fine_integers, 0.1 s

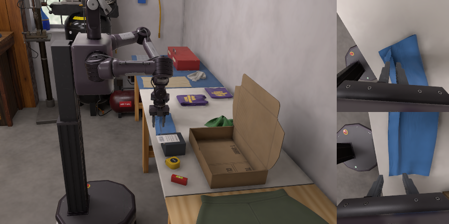R 392 -43 60, -2 0 -100, 100 1 -2, 46. L 428 150 60, 0 0 -100, 89 -46 0, 14. Base. Camera 157 -1594 902, 17 89 -43, 99 -17 4
39241,-4327,5989,-22059,-22172,263,4581,42777,15027,5975,-26801,-16327,-18,1398,0,0,0

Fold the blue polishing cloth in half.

39249,-4326,5979,-22053,-22159,261,4581,43038,14773,5608,-27564,-14877,-1,1248,1,-4,0
